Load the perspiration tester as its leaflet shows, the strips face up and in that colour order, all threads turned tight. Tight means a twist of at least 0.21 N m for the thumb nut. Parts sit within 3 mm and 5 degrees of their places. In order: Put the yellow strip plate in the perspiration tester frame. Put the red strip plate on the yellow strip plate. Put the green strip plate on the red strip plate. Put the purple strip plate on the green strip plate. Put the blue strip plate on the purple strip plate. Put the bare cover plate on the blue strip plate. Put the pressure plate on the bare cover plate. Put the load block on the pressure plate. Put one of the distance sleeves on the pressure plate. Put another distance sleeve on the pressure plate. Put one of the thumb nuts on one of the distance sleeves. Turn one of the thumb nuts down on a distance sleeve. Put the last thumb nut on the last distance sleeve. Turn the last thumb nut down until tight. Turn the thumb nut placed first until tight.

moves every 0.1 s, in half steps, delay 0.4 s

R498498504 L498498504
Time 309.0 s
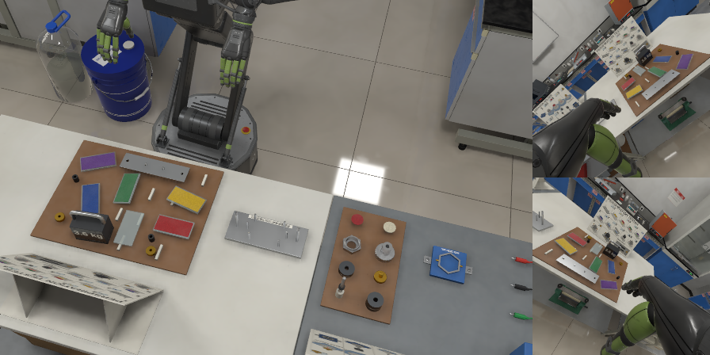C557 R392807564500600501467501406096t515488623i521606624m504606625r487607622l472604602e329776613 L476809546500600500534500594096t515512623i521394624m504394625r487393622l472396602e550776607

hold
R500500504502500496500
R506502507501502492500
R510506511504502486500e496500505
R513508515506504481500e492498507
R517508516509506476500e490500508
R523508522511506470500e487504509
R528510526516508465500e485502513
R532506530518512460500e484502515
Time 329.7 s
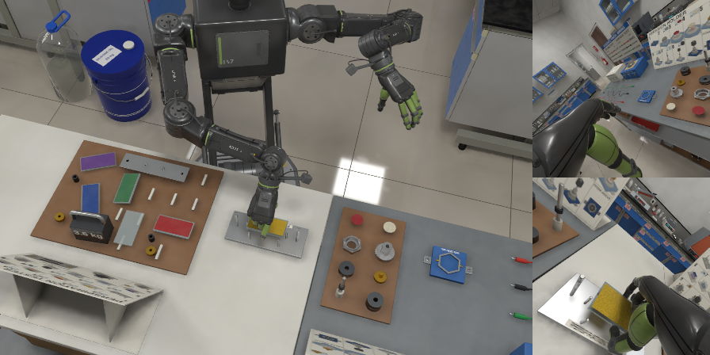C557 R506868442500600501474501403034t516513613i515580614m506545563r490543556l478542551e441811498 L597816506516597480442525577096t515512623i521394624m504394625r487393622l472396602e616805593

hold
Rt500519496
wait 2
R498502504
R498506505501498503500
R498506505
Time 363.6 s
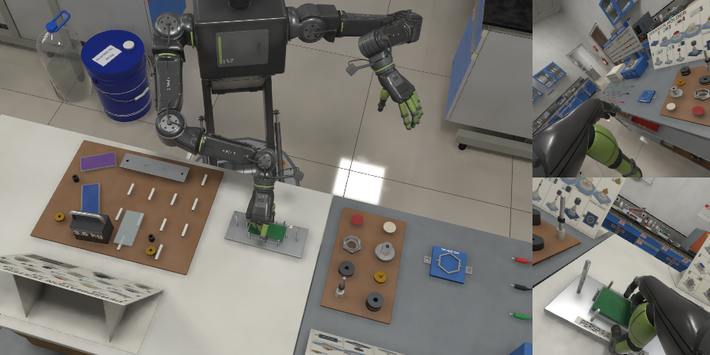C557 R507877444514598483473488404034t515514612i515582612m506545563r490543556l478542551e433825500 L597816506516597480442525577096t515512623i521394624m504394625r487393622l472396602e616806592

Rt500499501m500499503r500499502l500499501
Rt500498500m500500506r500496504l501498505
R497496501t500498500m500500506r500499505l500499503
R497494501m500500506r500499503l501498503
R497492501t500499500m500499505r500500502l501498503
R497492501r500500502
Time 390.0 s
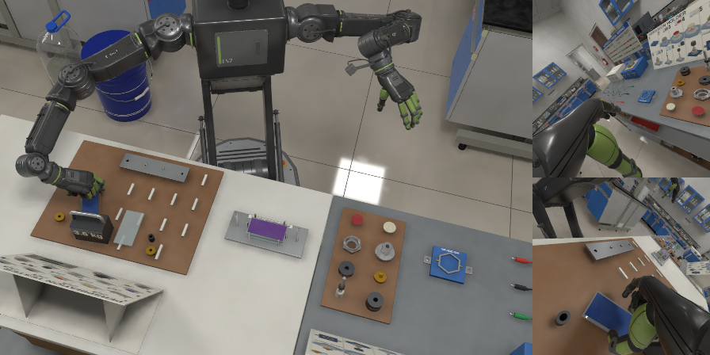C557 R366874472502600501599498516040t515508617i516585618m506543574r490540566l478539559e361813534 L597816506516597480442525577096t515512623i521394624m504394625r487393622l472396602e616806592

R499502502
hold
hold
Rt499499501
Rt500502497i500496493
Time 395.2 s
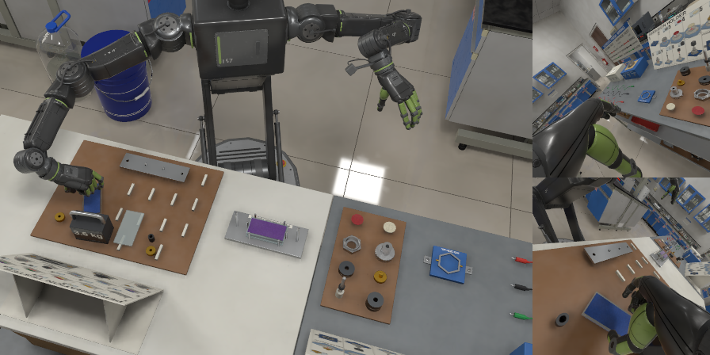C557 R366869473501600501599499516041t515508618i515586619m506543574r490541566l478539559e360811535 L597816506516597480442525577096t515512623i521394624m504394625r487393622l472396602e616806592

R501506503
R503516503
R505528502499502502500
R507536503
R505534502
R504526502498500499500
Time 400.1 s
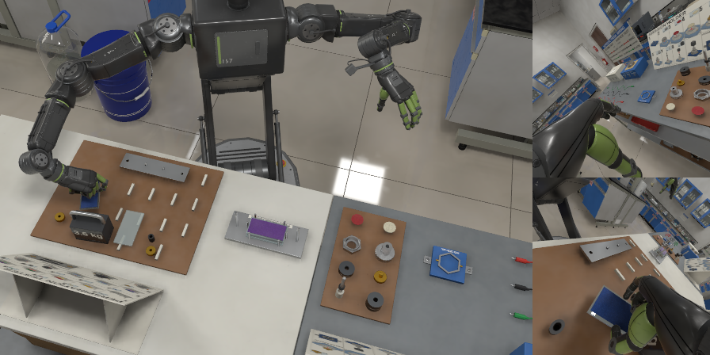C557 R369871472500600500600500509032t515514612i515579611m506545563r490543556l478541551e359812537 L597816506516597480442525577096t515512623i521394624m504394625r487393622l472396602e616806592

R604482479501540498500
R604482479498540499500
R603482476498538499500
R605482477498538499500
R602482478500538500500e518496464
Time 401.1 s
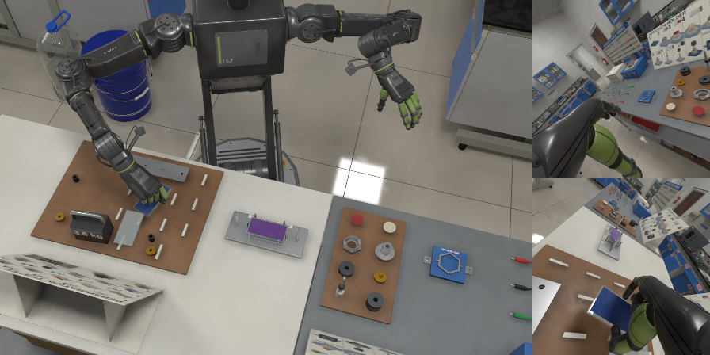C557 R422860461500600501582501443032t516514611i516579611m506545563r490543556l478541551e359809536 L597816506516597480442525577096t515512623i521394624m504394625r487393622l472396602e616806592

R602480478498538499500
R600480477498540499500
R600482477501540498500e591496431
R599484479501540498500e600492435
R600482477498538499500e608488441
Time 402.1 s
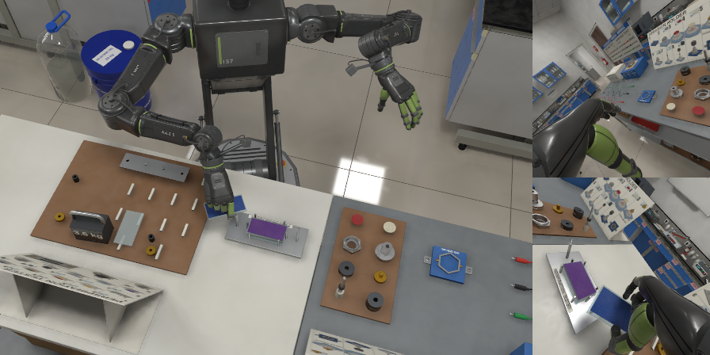C557 R478852448501600501525500403032t516514611i516579611m506545563r490543556l478541551e396809503 L597816506516597480442525577096t515512623i521394624m504394625r487393622l472396602e616806592

R562542489498536499500
R538562493498532499500
R520566496498524499500e555530510
R504556500500516500500e532522508
R499534502500508500500
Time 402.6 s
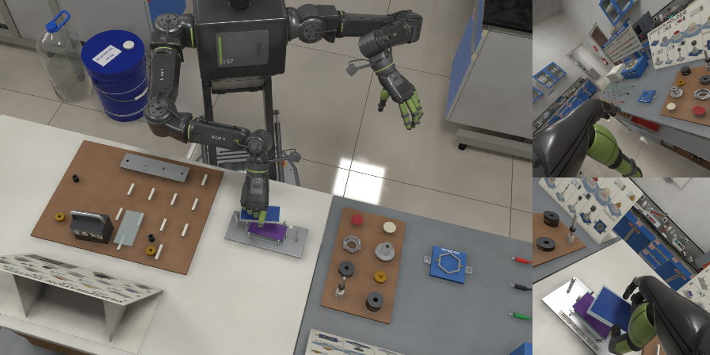C557 R503853443501600501490501401032t516514611i516579611m506545563r490543556l478541551e429808496 L597816506516597480442525577096t515512623i521394624m504394625r487393622l472396602e616806592

R497516503500504500500
hold
R499498502498500499500
hold
hold
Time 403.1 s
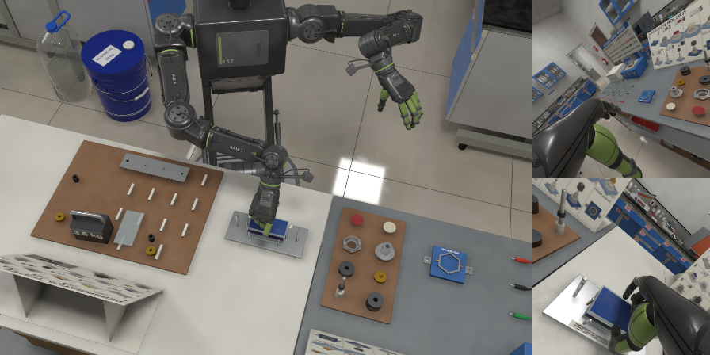C557 R507867443501600501473501404032t516514611i516579611m506545563r490543556l478541551e441814498 L597816506516597480442525577096t515512623i521394624m504394625r487393622l472396602e616806593

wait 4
R495496502
hold
hold
R497498503
hold
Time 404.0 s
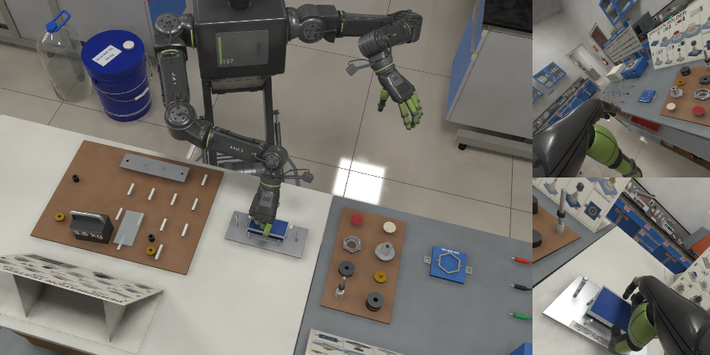C557 R507867443501600500473500404032t516514611i516579611m506545563r490543556l478541551e442815498 L597816506516597480442525577096t515512623i521394624m504394625r487393622l472396602e616806592

hold
R495500502
R493502501
R495504502
R497504503
R498504504
R498506504
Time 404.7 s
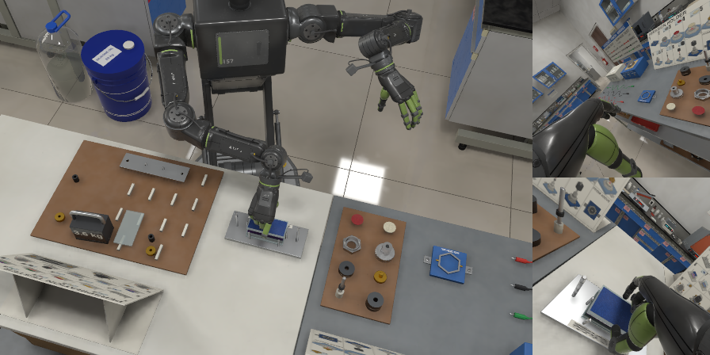C557 R506868443501600500473500404032t516514611i516579611m506545563r490543556l478541551e441815498 L597816506516597480442525577096t515512623i521394624m504394625r487393622l472396602e616806592

R497510501
R497510501
R497510501
R499508502
R498506504
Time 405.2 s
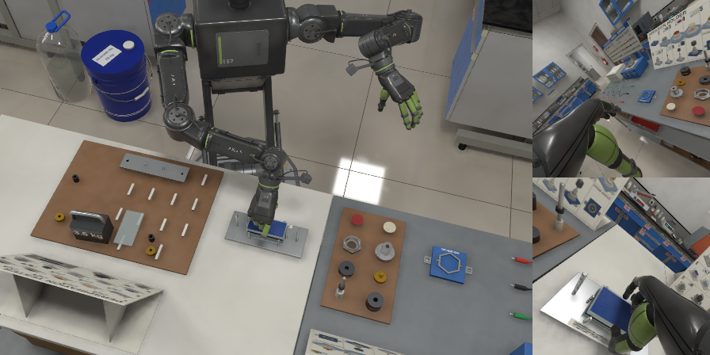C557 R506870443501600500473500404032t516514611i516579611m506545563r490543556l478541551e440816498 L597816506516597480442525577096t515512623i521394624m504394625r487393622l472396602e616806592

R498502504
R497502503
Rt502512498i501488496
hold
hold
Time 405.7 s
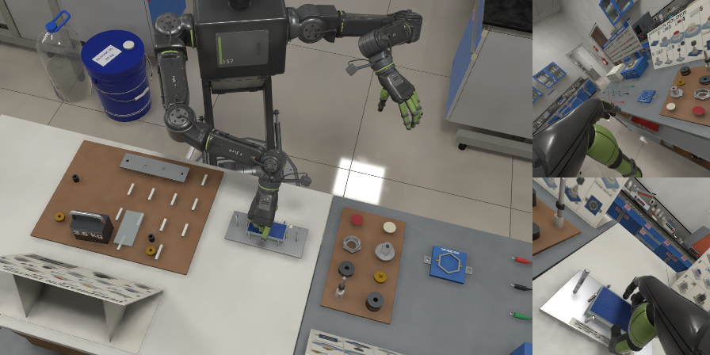C557 R506872443502600500473500404032t516515611i516579611m506545563r490543556l478541551e441818499 L597816506516597480442525577096t515512623i521394624m504394625r487393622l472396602e616806592

hold
Rt500506499i500494498
Rt499500500i500500501
R497500501t500498503i500502504
Rt500496507i501503507
Rt500497506i500504506
Rt499499503
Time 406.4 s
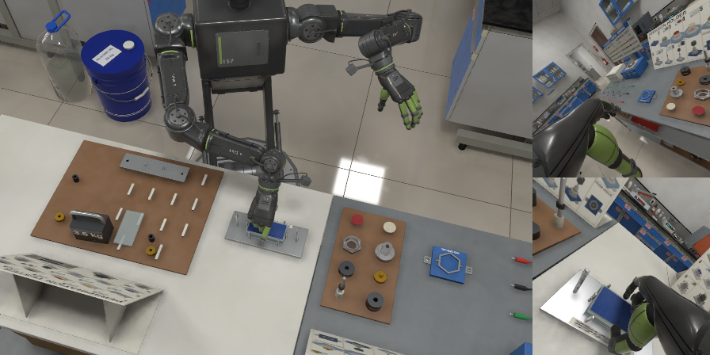C557 R506872443502600500473500404032t516514611i516579611m506545563r490543556l478541551e441818499 L597816506516597480442525577096t515512623i521394624m504394625r487393622l472396602e616806593

Rt500499502
hold
hold
Rt500499499i500501500m500499504r500499504l500499503
R497494501m500498507
Rt499499499i499502500m500498508r500497504l501498506
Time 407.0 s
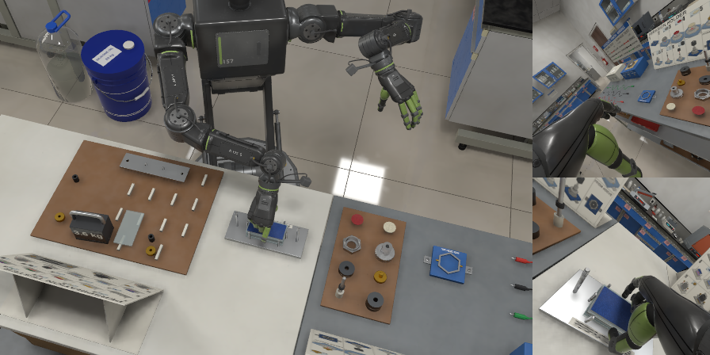C557 R506873443501600500473500404039t516510619i516583618m506545563r490543556l478541551e441818499 L597816506516597480442525577096t515512623i521394624m504394625r487393622l472396602e616806593

R498492504m500500506r500499505
R498492504m500500504r500499505l500500503
R497490501r500501503l500500502
R497486501r500500502
R497478501t500499500m500500501
R497470501500496500500r500500501l501500501
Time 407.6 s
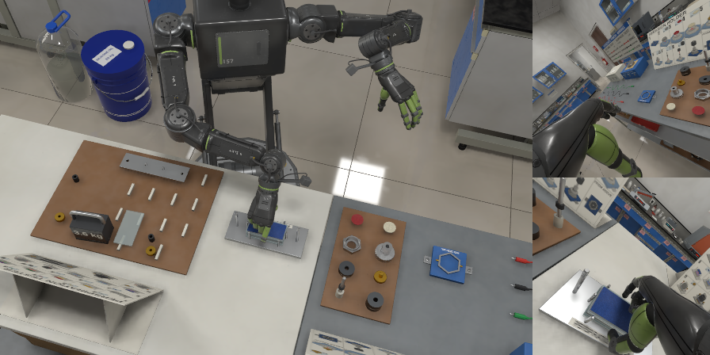C557 R506872443501600500473500404040t515509618i515585618m506543571r490540562l478539557e441817499 L597816506516597480442525577096t515512623i521394624m504394625r487393622l472396602e616806592

R493452501501488503500r500500501
R483430503501478503500e467458490
R467424505499470502500
R449438505498466504500
R434462505500464504500
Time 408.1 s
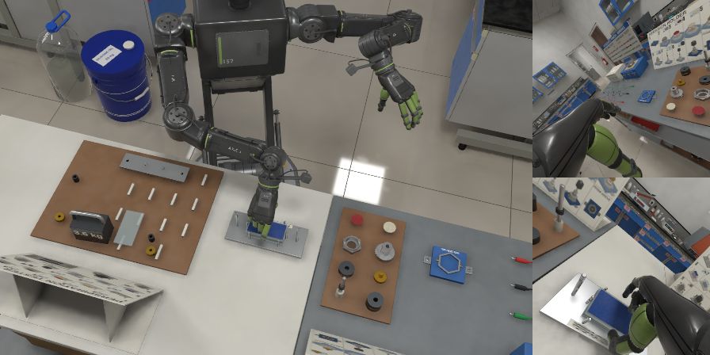C557 R506868443501600500474500403041t515508618i515585618m506543574r490540565l478539559e440815498 L597816506516597480442525577096t515512623i521394624m504394625r487393622l472396602e616806592

R422482506501464503500
R413496507501464503500
R411506508500464504500
R409508507498464504500e398500531
R406508508498464504500
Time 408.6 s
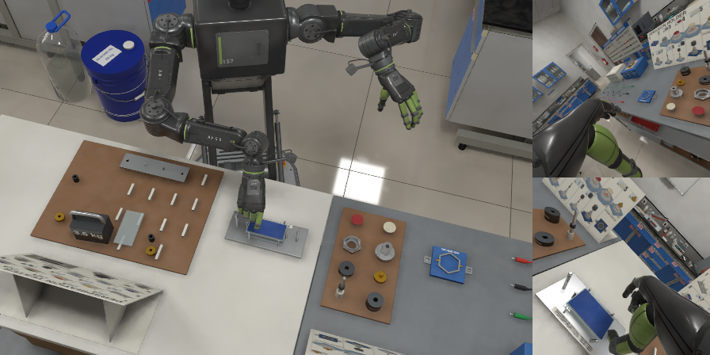C557 R496853443498600499501499400041t515508618i515585618m506543574r490540566l479539559e424807496 L597816506516597480442525577096t515512623i521394624m504394625r487393622l472396602e616806593

R406508508498464504500
R406512508499464502500
R406510508499464502500
R407508506498464504500
R407510506498464504500
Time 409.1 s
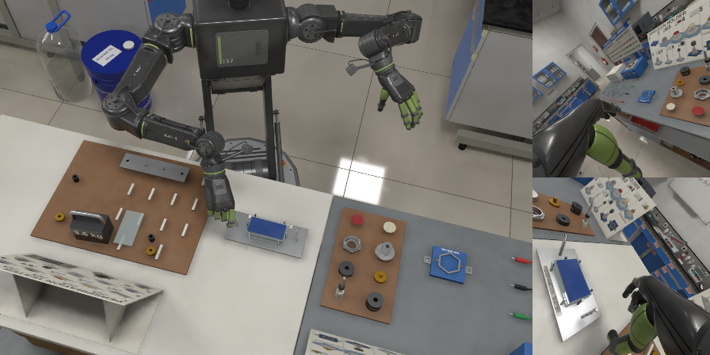C557 R472854444495600497534499406041t515508618i515585618m506543574r490540566l479539559e396808503 L597816506515597480442525577096t515512623i521394624m504394625r487393622l472396602e616807592

R406510508498464504500
R406510508497464503500e449494549
R406510508497464503500
R406510508497464503500
R408510509497464503500
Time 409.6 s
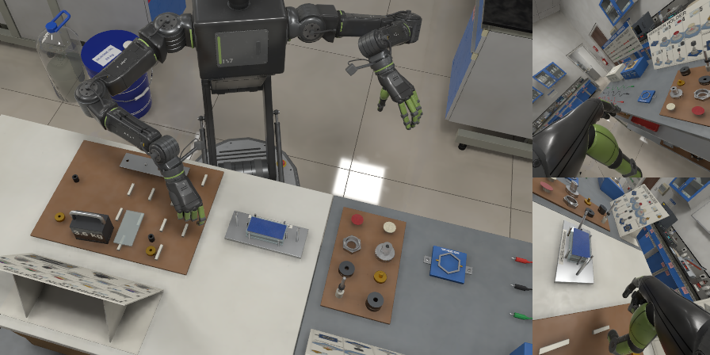C557 R448857445494600494563499422041t515508618i515585618m506543574r490540566l479539559e376809516 L597816506516597480442525577096t515512623i521394624m504394625r487393622l472396602e616807592

R407508506497464503500
R407510506497462503500
R413516509497462503500
R424528507497464503500
R447532505497472501500
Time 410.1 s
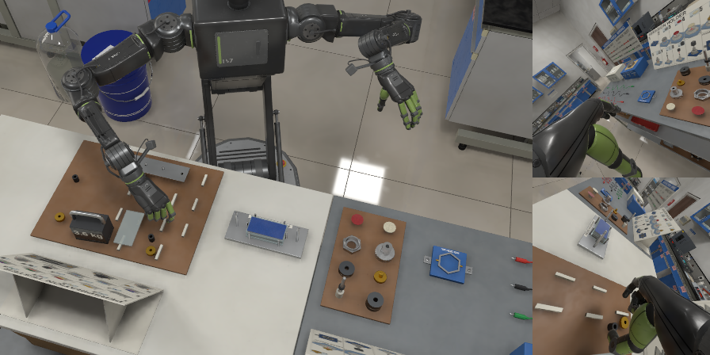C557 R423860447494599489585499447041t515508618i515585618m506543574r490540566l479539559e365809527 L597816506516597480442525577096t515512623i521394624m504394625r487393622l472396602e616807592

R474530504497482501500
R492520503499492502500
R499508502
hold
R501498503
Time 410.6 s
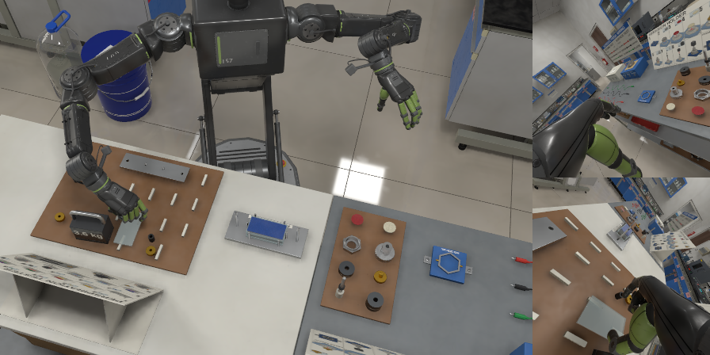C557 R402866447498599484597499476041t515508618i515585618m506543574r490540566l479539559e363812530 L597816506516597480442525577096t515512623i521394624m504394625r487393622l472396602e616807592

hold
hold
hold
hold
hold
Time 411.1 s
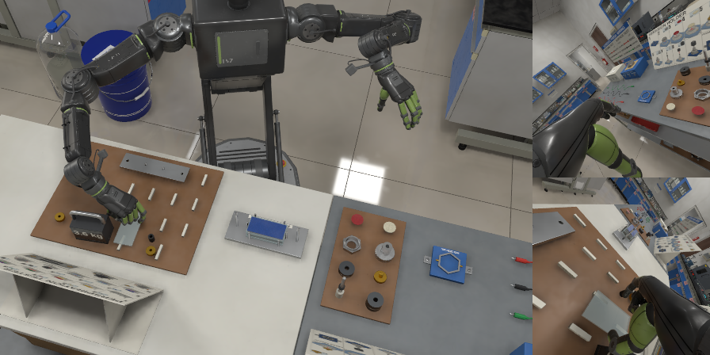C557 R401869448497599484598499479041t515508618i515585618m506543574r490540566l479539559e364814530 L597816506516597480442525577096t515512623i521394624m504394625r487393622l472396602e616807592

R502498501
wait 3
R501504503
R500514500
R501528498
R499538497
R498536499e506510496
R499526502e503504497
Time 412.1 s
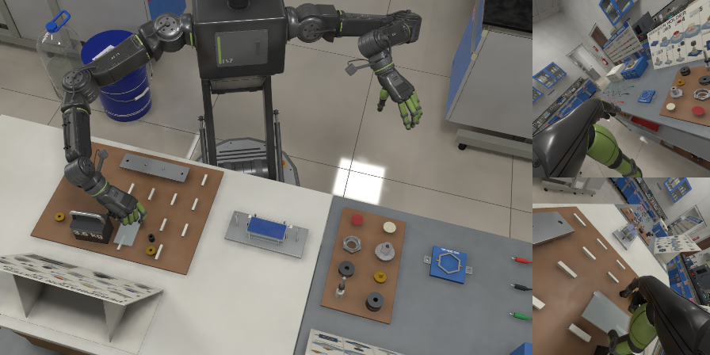C557 R401870447497599484598499479041t515508618i515585618m506543574r490540566l479539559e364814530 L597816506516597480442525577096t515512623i521394624m504394625r487393622l472396602e616807592

R499514502
R501508503
R501504503
hold
hold
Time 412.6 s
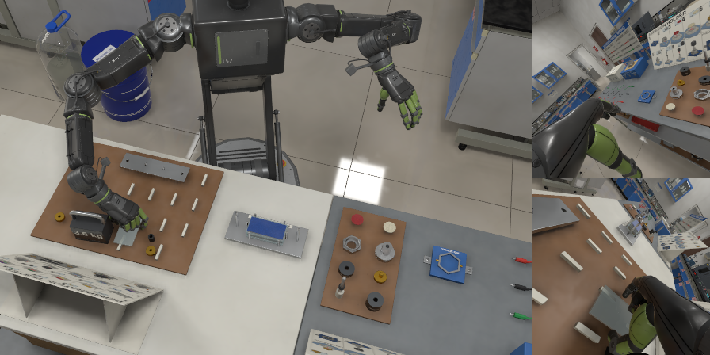C557 R401878447497599484598499479041t515508618i515585618m506543574r490540566l479539559e366816529 L597816506516597480442525577096t515512623i521394624m504394625r487393622l472396602e616807592

hold
R500500500t500505493i500495493
R500502500t500505492
R501502503t501505493i501496493
Rt500501502i501498501
Rt500505503i501493502m500500498r500500498l500500498
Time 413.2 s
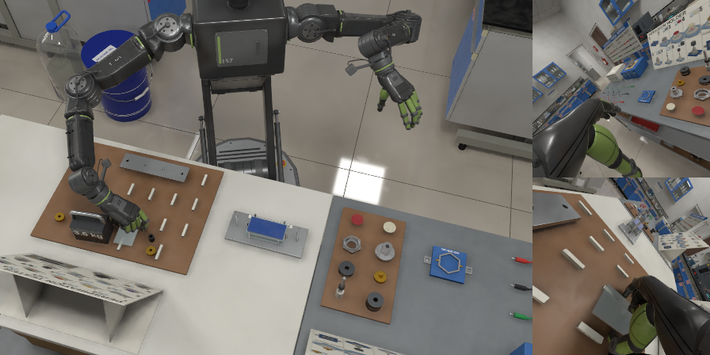C557 R401880447497599484598499479041t515508617i515585618m506543574r490540566l479539559e366817528 L597816506516597480442525577096t515512623i521394624m504394625r487393622l472396602e616807592

Rt500511502i501488501m500500497r500500497
R499496502t500513499i501487498m500500497l501500497
Rt501513497i502488496m500500497r500500497
R499494502m500500497r500500497l501501498
R499492502m500500497l500500498
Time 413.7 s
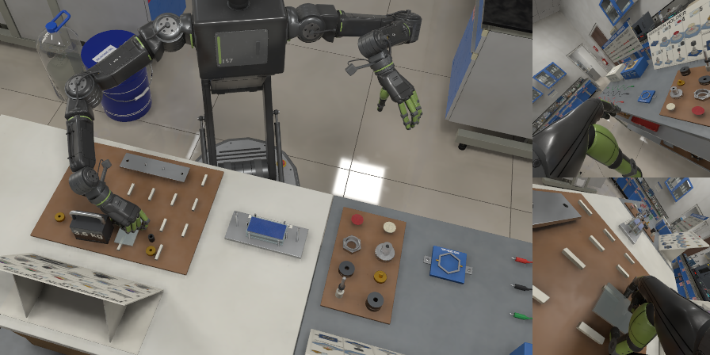C557 R402881447497599484598499479035t515512613i515581614m506543573r490540565l479539558e366817528 L597816506516597480442525577096t515512623i521394624m504394625r487393622l472396602e616807592

R499490502m500500497r500500497l500500498
R501486503
R502482501i501488498m500500497r500501497l500501498
R500478500
R499474502
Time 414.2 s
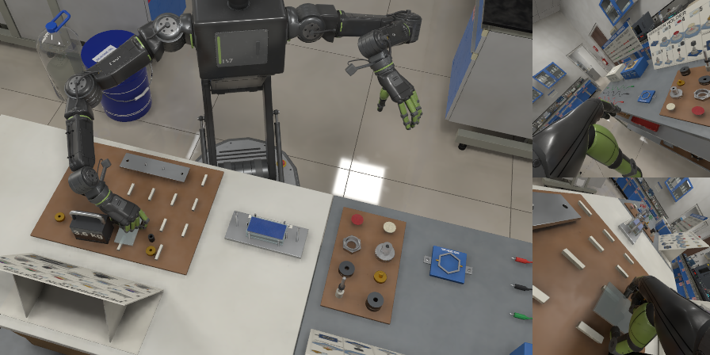C557 R401880447497599484598499479033t515513613i516580613m506543568r490540561l479540555e366817528 L597816506516597480442525577096t515512623i521394624m504394625r487393622l472396602e616807592

R499474502m500501498r500501498l500501498
R499482502
hold
Rm500501499r499501499
hold
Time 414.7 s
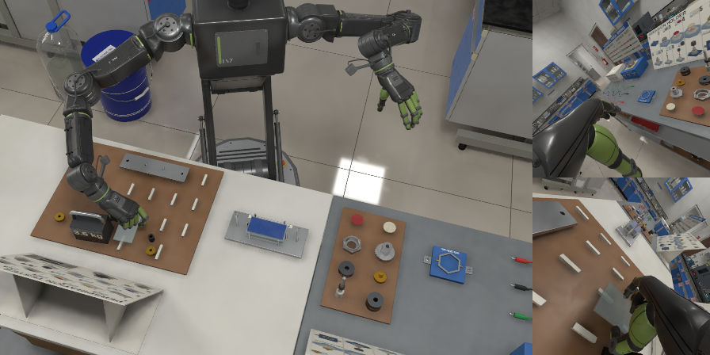C557 R402875447497599484598499479033t515513613i516581613m506543565r490541558l479541553e365816529 L597816506516597480442525577096t515512623i521394624m504394625r487393622l472396602e616807592

hold
R503482503500502500500t502517497i502482495r500501500
R510468502498508499500t502519497i502481495
R535460500498520499500t502519496i502481494
R564462498500530500500
R584470499500536500500e501480494
R594478497498538499500
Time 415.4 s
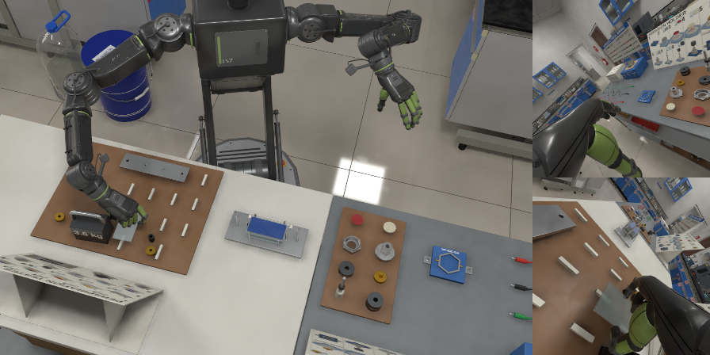C557 R402873447497599484598499479034t515513613i515581613m506545563r490542556l478542551e365815529 L597816506516597480442525577096t515512623i521394624m504394625r487393622l472396602e616807592

R596482497498538499500
R596482497498536499500
R596480497498536499500
R596480497500538500500
R596482497500538500500
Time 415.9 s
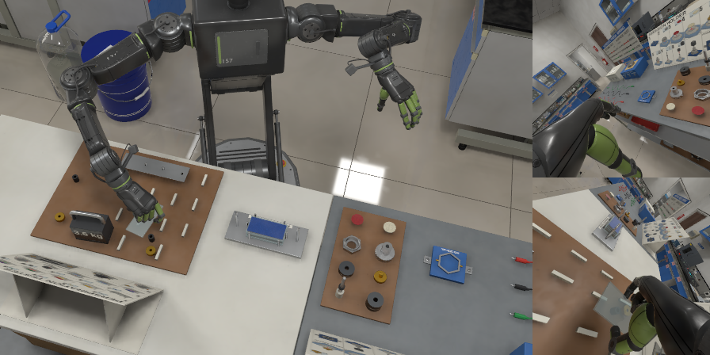C557 R418864446493599485589499454034t516513612i515580613m506545563r490543556l478542551e364810529 L597816506516597480442525577096t515512623i521394624m504394625r487393622l472396602e616807592

R594482497498538499500
R594482497498538499500e570496442
R594480497498538499500
R594482497500536500500
R594482497500536500500
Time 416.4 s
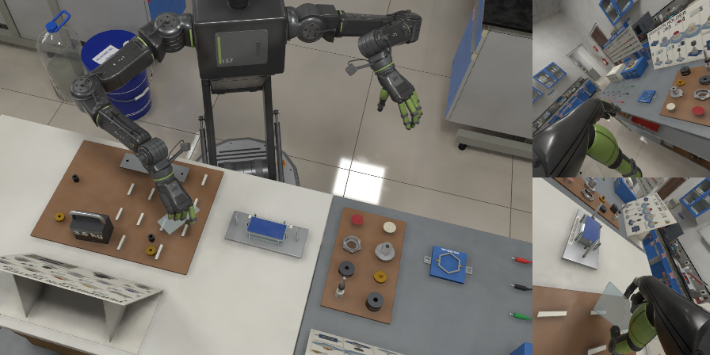C557 R444860445488598487568499427034t516513612i515580612m506545563r490543556l478542551e374810517 L597816506516597480442525577096t515512623i521394624m504394625r487393622l472396602e616807592

R592482496499538502500
R592480496497538501500e614490462
R593482498497536501500e619486471
R591484498500536500500e624484479
R587492498500536500500
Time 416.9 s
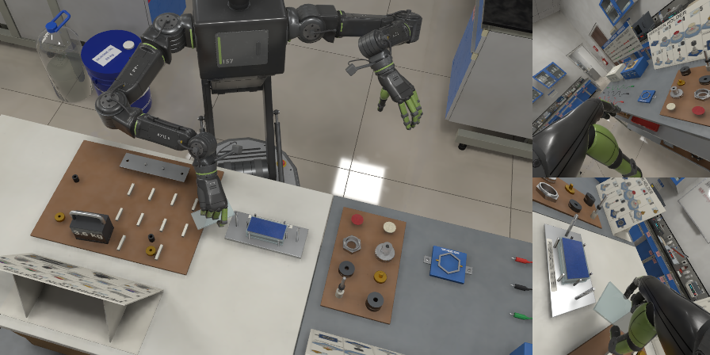C557 R470856444484598492540499408034t516513612i515580612m506545563r490543556l478542551e397809503 L597816506516597480442525577096t515512623i521394624m504394625r487393622l472396602e616806592

R578504498499536502500
R567524498497536501500
R554546498497534501500
R533560500500528500500
R517562501500522500500
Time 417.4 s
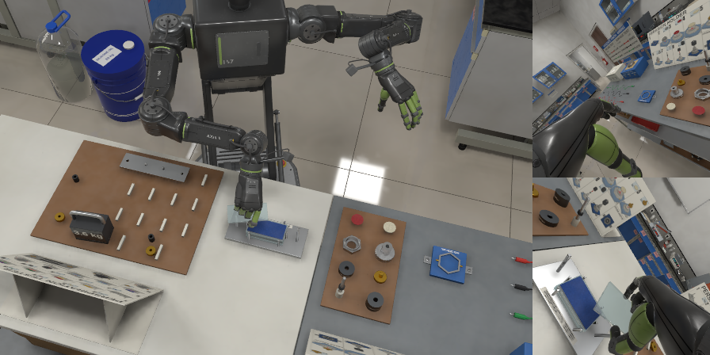C557 R494853443481598498506499400034t516513612i515580612m506545563r490543556l478542551e428807496 L597816506516597480442525577096t515512623i521394624m504394625r487393622l472396602e616806593

R504550502498514499500
R499532502498508499500
R497514501
hold
hold
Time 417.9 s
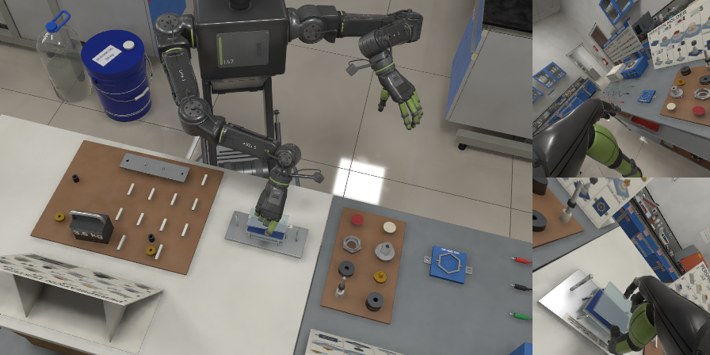C557 R507865443480598503478499403034t516513612i515580612m506545563r490543556l478542551e453812501 L597816506516597480442525577096t515512623i521394624m504394625r487393622l472396602e616806593

hold
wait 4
R497498503
R495498502
hold
R497496503
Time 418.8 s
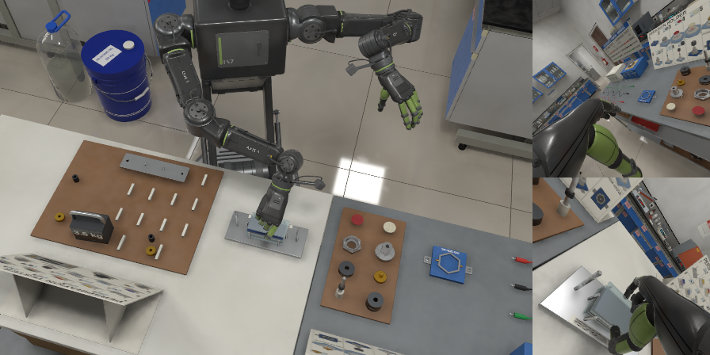C557 R508870443480598503474498403034t516513612i515580612m506545563r490543556l478542551e455815502 L597816506516597480442525577096t515512623i521394624m504394625r487393622l472396602e616806593

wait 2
R496500500
R496504498
R496504498t500519496
R497502501500498500500
R497504503
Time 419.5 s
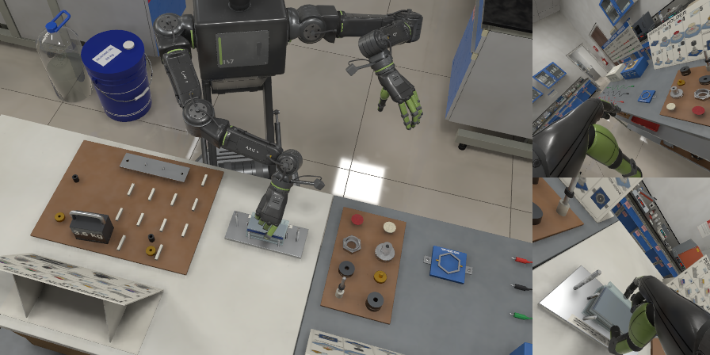C557 R507869443480598503474498403034t516513612i515580612m506545563r490543556l478542551e454815502 L597816506516597480442525577096t515512623i521394624m504394625r487393622l472396602e616806593

R497508503
R498508504
R499506502
R499506502
R497504501
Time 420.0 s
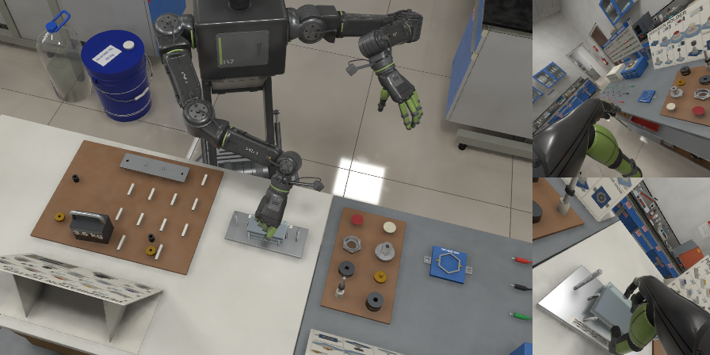C557 R507871442480598503475498403034t515513612i515580612m506545563r490543556l478542551e454816502 L597816506516597480442525577096t515512623i521394624m504394625r487393622l472396602e616806593

R497504501
hold
hold
hold
hold
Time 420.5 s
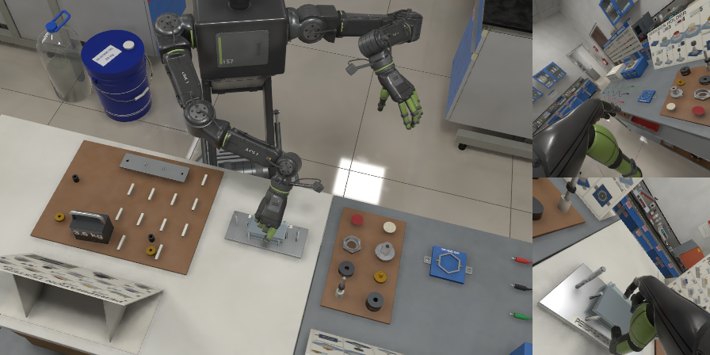C557 R507873443480598503475498403034t514514612i515580612m506545563r490543556l478542551e455817502 L597816506516597480442525577096t515512623i521394624m504394625r487393622l472396602e616806593

Rt501510499i501490498
Rt501500500i500499500
Rt500498503i500502504
Rt500498505i500503506
Rt500499505
hold
Rt500499502m500500501r500500501l500500501
Rt500498501i500501501m500499505r500497503l500500503
Rt501498500i500501500m500498507r500498506l500499503
R497494501i500501500m500498508r500499504l501498505
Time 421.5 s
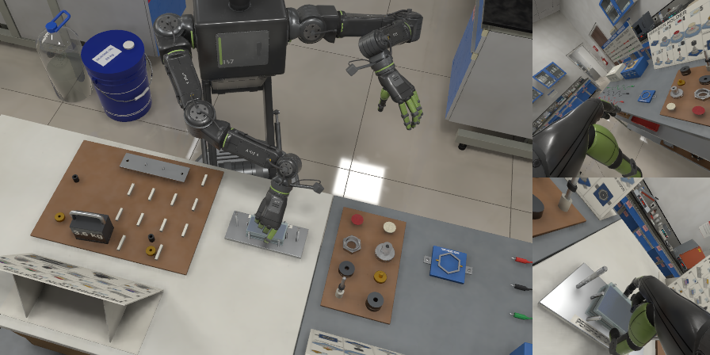C557 R507873442480598503475498403039t514510617i515584618m506545563r490543556l478542551e455817502 L597816506516597480442525577096t515512623i521394624m504394625r487393622l472396602e616806593

Ri500501500m500500506r500500503l501499503
R498494504r500500502
R498494504m500501502r500500502l500500502
R497492503r500500502
R497488501m500500501r500500502
R497486501r500500502l500500501
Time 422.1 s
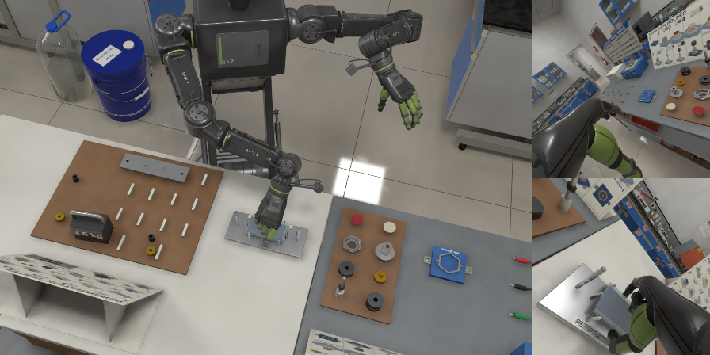C557 R507873442480598503475498403040t515508618i515585619m506543572r490541562l478540556e455817502 L597816506516597480442525577096t515512623i521394624m504394625r487393622l472396602e616806593

R498480504e503484499
R498476504l501500501
R497464501
R497450501l501499501
R497444501
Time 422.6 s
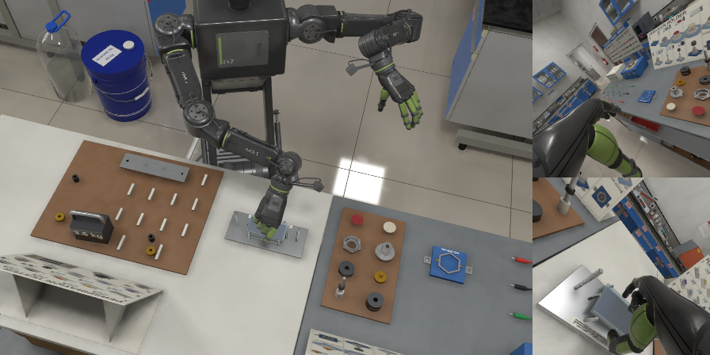C557 R507871442480598503475498403041t515508618i515585619m506544574r490541565l478540558e454816502 L597816506516597480442525577096t515512623i521394624m504394625r487393622l472396602e616806593

R498456504
R497474503
R497488503
hold
hold
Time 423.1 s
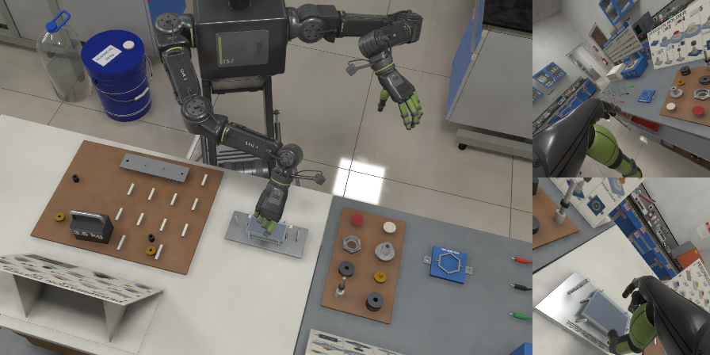C557 R507861442480598503475498403041t515508618i515585619m506544574r490541566l479539560e453810501 L597816506516597480442525577096t515512623i521394624m504394625r487393622l472396602e616806592

hold
Rt500499501i500501501m500500501
Rt500495504i502506504m499501512
Rt503489506i505513506m498514535
Rt501484505i505514505m499537546
Rt500487502i506510502m501557536
Rt500492500i505505500m502546516
